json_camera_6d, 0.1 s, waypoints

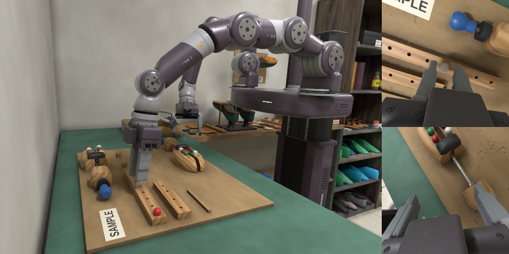R -15 19 990, 1 88 -48, -100 -2 -5, 94. L -131 115 611, -15 98 11, -59 -17 79, 30. Base. Camera 298, 3 -98 -19
{"right": {"position": [-0.015, 0.019, 0.990], "rotation": [0.053, -0.477, -0.877, -0.999, -0.015, -0.052], "gripper": 0.094}, "left": {"position": [-0.131, 0.115, 0.611], "rotation": [-0.796, -0.053, -0.603, -0.587, -0.173, 0.791], "gripper": 0.030}, "base": [0.000, 0.000, 0.000]}

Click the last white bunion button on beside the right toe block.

{"right": {"position": [-0.015, 0.019, 0.990], "rotation": [0.053, -0.477, -0.877, -0.999, -0.015, -0.052], "gripper": 0.094}, "left": {"position": [-0.133, 0.133, 0.614], "rotation": [-0.796, -0.052, -0.603, -0.588, -0.173, 0.790], "gripper": 0.030}, "base": [0.000, 0.000, 0.000]}
